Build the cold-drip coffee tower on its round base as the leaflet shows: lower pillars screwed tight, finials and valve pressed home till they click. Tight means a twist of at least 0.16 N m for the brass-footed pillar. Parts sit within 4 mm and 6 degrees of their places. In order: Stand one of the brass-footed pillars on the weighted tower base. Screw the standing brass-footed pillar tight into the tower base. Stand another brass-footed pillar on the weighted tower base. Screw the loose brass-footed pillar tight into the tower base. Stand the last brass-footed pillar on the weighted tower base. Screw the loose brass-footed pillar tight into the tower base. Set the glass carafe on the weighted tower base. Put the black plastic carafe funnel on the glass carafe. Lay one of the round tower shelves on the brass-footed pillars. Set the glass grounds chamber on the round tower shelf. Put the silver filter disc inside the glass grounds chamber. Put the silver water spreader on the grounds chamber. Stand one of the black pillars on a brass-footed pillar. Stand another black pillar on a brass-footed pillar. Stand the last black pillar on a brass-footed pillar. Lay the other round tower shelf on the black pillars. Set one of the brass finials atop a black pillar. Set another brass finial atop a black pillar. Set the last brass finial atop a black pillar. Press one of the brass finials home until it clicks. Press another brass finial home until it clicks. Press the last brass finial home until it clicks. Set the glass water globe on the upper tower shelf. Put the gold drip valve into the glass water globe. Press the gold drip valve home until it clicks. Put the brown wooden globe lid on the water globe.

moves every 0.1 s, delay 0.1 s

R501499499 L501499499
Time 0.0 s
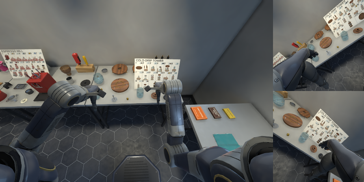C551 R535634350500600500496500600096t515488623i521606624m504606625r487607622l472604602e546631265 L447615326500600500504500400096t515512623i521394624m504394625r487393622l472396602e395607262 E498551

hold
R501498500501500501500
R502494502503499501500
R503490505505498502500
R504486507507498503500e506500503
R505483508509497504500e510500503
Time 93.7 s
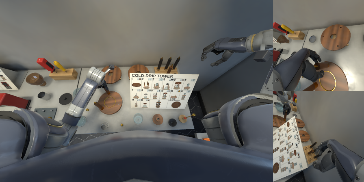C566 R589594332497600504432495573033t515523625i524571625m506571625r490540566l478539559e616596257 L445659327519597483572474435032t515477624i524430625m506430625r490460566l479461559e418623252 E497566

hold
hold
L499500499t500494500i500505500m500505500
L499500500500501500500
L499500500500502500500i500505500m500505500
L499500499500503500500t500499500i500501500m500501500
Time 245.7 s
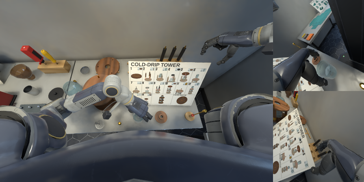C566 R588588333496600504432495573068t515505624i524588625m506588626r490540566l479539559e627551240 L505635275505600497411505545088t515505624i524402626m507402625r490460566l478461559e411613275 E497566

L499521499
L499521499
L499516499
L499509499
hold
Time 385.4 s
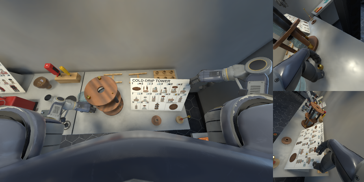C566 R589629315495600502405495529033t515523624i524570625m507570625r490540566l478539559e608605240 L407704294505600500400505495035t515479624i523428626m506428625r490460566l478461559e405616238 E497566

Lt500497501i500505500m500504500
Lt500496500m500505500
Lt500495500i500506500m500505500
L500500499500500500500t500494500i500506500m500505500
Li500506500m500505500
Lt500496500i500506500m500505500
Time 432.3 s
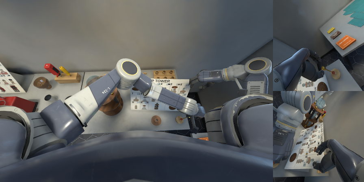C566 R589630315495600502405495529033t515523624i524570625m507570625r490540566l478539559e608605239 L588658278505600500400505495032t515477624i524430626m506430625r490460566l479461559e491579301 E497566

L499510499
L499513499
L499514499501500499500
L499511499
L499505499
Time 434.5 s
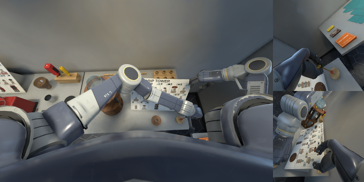C566 R589630315495600502405495529033t515523624i524570625m507570625r490540566l478539559e608605239 L588666278505600501400505495008t515467624i524445625m507443625r490460566l479461559e491584298 E497566

Li499503499r500500497
Lr500500497l500500498
Ll500499498
L499495499t501494498r500499498
L499486499r500499498l500499498e501490505
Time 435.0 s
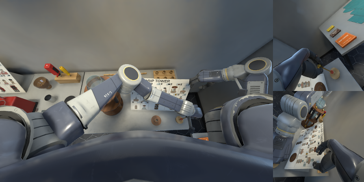C566 R589630315495600502405495529033t515523624i524570625m507570625r490540566l478539559e608605239 L588665278505600501400505495008t515467625i524445626m507443625r490460561l478460555e491583299 E497566

L498478499e500485508
L497474500r500499498
L493472504500499500500i499504499
L485472512500498500500
L476469520499497500500m499503499e476482521
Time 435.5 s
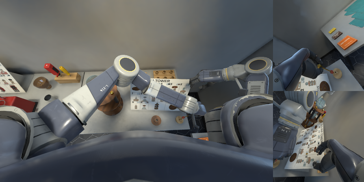C566 R589629315495600502405495529033t515523624i524570625m507570625r490540566l478539559e608605240 L585651281506600501400506494008t515467624i524445626m507443625r490459559l478460553e486575305 E497566

L469466527499496500500t501493498l500499499e468477524
L464464529500496501500i499504498r500499499
L461463529500496501500
L459463527500496500500
R499499498 L458463526500495500500e455474513
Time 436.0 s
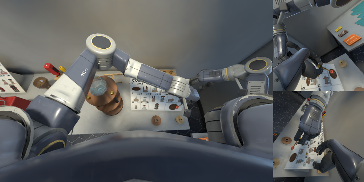C566 R589629315495600502405495529033t515523624i524570625m507570625r490540566l478539559e608605239 L567632296506600501401506486007t515466624i524445625m506443625r490458558l478459553e465563317 E497566

L458463525500495501500e456471509
Re501499501 L457463523500495501500e454472505
L456464521500495501500e451474501
L455463520500495500500e451475496
L454463518499495500500e451475491
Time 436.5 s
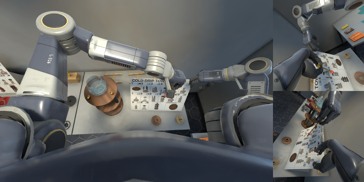C566 R589629315495600502405495529033t515523624i524570625m507570625r490540566l478539559e608605239 L543612309506600502403506476007t515466624i524445625m506443625r490458558l478459553e439549318 E497566

L453463516499495501500
L452462514500496501500
L451462511500496500500
L451464509500495500500t500494498e452485474
L450464507499495500500e455487470
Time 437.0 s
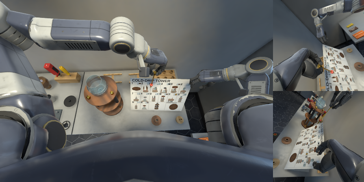C566 R589629315495600502405495529033t515523624i524570625m507570625r490540566l478539559e608605239 L518593317505600503406506467007t515466624i524445625m506443625r490458558l478459553e411539307 E497566

L450464505499495501500
L450464502500495501500e460510470
L449464500500495500500e463515468
L448465498499495500500e468521470
L448466496499495500500e472518469
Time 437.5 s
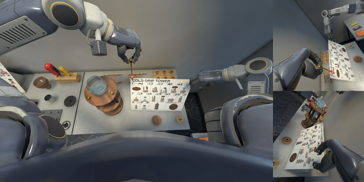C566 R589629315495600502405495529033t515523624i524570625m507570625r490540566l478539559e608605239 L490574318505600503409506458007t515466624i524445625m506443625r490458558l478459553e390543290 E497566

L448466494500495500500
L447467492500495500500
L447468489499495500500
L450470488499495500500e484504465
L454474487499496501500e487502468
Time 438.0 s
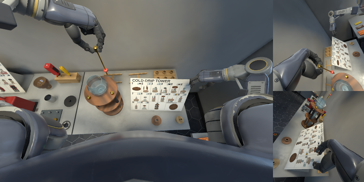C566 R589629315495600502405495529033t515523624i524570625m507570625r490540566l478539559e609605239 L463557314505600504414506449007t515466624i524445625m506443625r490458558l478459553e378548270 E497566

L461481488499497501500e491503474
L471490491499498500500e494506481
L482505494e495512485
L492522497500499500500
L498538499
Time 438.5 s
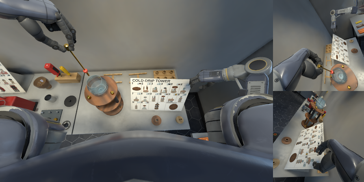C566 R589630315495600502405495529033t515523624i524570625m507570625r490540566l478539559e609605240 L449555310505600503416506446007t515466624i524445625m506443625r490458558l478459553e375551261 E497566

L500549499e500537488
L500552499e501540484
L500550498e505538485
L500541498e505531486
L501530499e504522488
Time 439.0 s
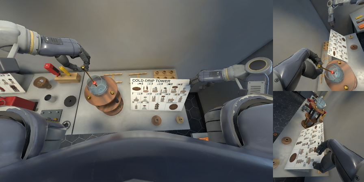C566 R589629315495600502405495529033t515523624i524570625m507570625r490540566l478539559e609605239 L449583310505600503416505446007t515466624i524445625m506443625r490458558l478459553e376574252 E497566

L501518499t499494499m500504498
L500507499
hold
hold
L500501497500500501500i500502500m500503499
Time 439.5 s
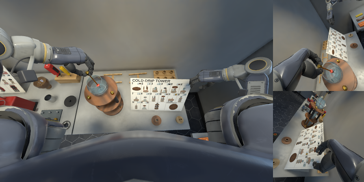C566 R589629315495600502405495529033t515523624i524570625m507570625r490540566l478539559e609605239 L449588310504600503416505446007t514467624i524446625m506443625r490458558l478459553e377577250 E497566

L500502497499500502500t501495499m500502499
Lr500500501l501501501
L500501499i499502499
L500503499r500501501
L500505498
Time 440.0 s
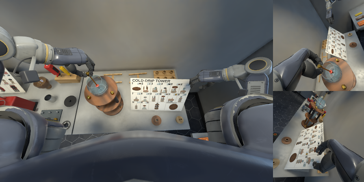C566 R589629315495600502405495529033t515523624i524570625m507570625r490540566l478539559e609605239 L449589310503600502416503446007t514467625i524446626m506443625r490458559l479459553e377577250 E497566

L500506498
L500506498
L499504499
L499502499
hold
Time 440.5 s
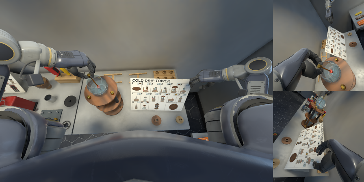C566 R589629315495600502405495529033t515523624i524570625m507570625r490540566l478539559e609605240 L449592310503600502416503446007t514467625i524445625m506443625r490459559l479460553e378580249 E497566

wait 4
L501500499
hold
hold
hold
L500503498
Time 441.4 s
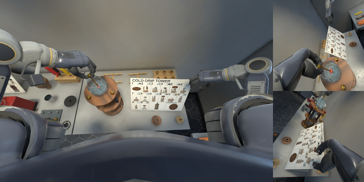C566 R589629315495600502405495529033t515523624i524570625m507570625r490540566l478539559e609605239 L449592310503600502416503446007t514467625i524445625m506443625r490459559l479460553e378580249 E497566

L500507498
L500510499
L500511499
L500510498
L499507499
